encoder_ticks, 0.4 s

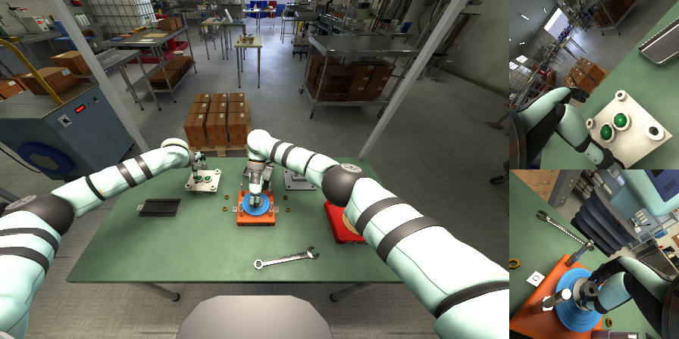R joints 78 11 -69 42 149 -126 -79, 464 -6 77, 0 -1 -100, -98 19 0, 26, tips 13 21 104, 19 59 105, 4 61 105. L joints 56 51 -55 89 62 -73 73, 593 225 89, 0 0 -100, -100 0 0, 81, tips 13 23 96, 18 -102 96, 3 -103 97. Torso joints 290. Base. Head 0 42. Camera 119 3 599, 69 0 -73, 0 -100 0
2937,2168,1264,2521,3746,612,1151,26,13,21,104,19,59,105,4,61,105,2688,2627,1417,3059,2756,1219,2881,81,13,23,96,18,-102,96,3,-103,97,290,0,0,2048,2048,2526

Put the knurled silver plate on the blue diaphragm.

2839,2382,1279,2874,3538,1097,1476,11,16,44,97,17,45,101,4,51,103,2687,2629,1417,3063,2755,1218,2884,81,13,24,95,18,-103,95,3,-103,97,291,0,0,2048,2048,2526
